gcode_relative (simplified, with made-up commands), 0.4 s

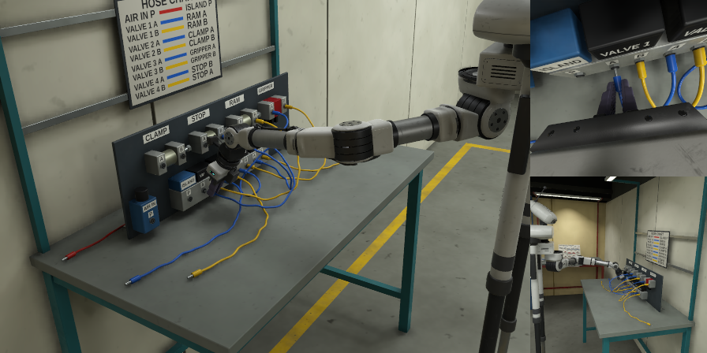R 923 256 64, 50 -1 -87, -1 -100 0, 12. Base. Camera -63 1389 769, 52 -75 -41, -83 -56 -4

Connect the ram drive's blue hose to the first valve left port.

G91 G1 X2.1 Y-0.4 Z0.7 A0.0 B0.0 C0.0 S0.0
